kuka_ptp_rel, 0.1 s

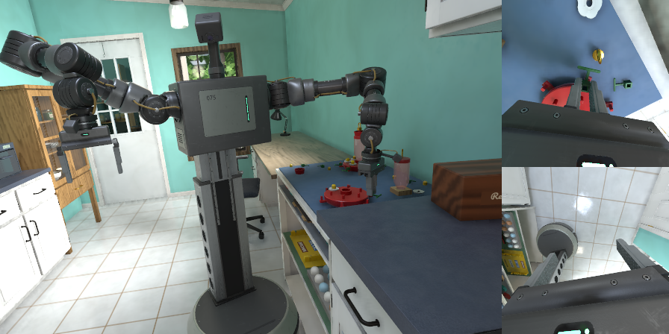R joints -2 120 8 135 -72 24 141, 316 -471 309, 0 0 -100, 0 -100 0, 110. L joints 99 57 -123 112 -64 -5 -22, 436 411 79, 0 0 -100, 28 -96 0, 15. Torso joints 766. Base. Camera 1171 -406 481, -88 40 -25, 44 89 -10

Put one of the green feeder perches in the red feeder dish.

R: PTP_REL {A1 0.07, A2 -0.02, A3 -0.03, A4 0.03, A5 -0.03, A6 0.00, A7 -0.01}
L: PTP_REL {A1 -0.24, A2 -0.25, A3 -0.02, A4 0.33, A5 0.16, A6 -0.12, A7 -1.44}
L: GRIP(7.9)
